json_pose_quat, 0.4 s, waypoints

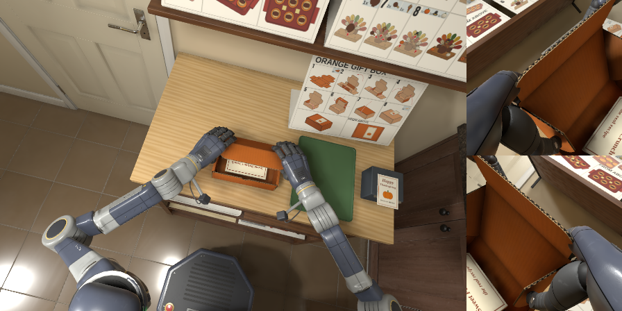R 556 -86 1063, 58 35 -74, 57 47 67, 54, tips 15 13 125, 21 82 126, 4 81 126, -12 82 122, -27 83 109. L 550 89 1062, 60 -31 -73, -60 43 -68, 54, tips 15 -13 124, 21 -82 125, 4 -81 125, -13 -81 122, -28 -84 109. Base. Camera 207 63 1876, 36 -1 -93, 23 -97 9
{"right": {"position": [0.556, -0.086, 1.063], "rotation": [0.194, 0.414, 0.835, 0.306], "gripper": 0.054, "thumb": [0.015, 0.013, 0.125], "index": [0.021, 0.082, 0.126], "middle": [0.004, 0.081, 0.126], "ring": [-0.012, 0.082, 0.122], "little": [-0.027, 0.083, 0.109]}, "left": {"position": [0.550, 0.089, 1.062], "rotation": [0.207, -0.441, 0.820, -0.300], "gripper": 0.054, "thumb": [0.015, -0.013, 0.124], "index": [0.021, -0.082, 0.125], "middle": [0.004, -0.081, 0.125], "ring": [-0.013, -0.081, 0.122], "little": [-0.028, -0.084, 0.109]}, "base": [0.000, 0.000, 0.000]}

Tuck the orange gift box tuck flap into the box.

{"right": {"position": [0.539, -0.087, 1.032], "rotation": [0.295, 0.374, 0.803, 0.360], "gripper": 0.053, "thumb": [0.017, 0.013, 0.125], "index": [0.021, 0.081, 0.126]}, "left": {"position": [0.533, 0.088, 1.032], "rotation": [0.309, -0.400, 0.789, -0.350], "gripper": 0.052, "thumb": [0.017, -0.013, 0.124], "index": [0.020, -0.080, 0.125], "middle": [0.004, -0.080, 0.124], "ring": [-0.013, -0.082, 0.122], "little": [-0.027, -0.083, 0.109]}}
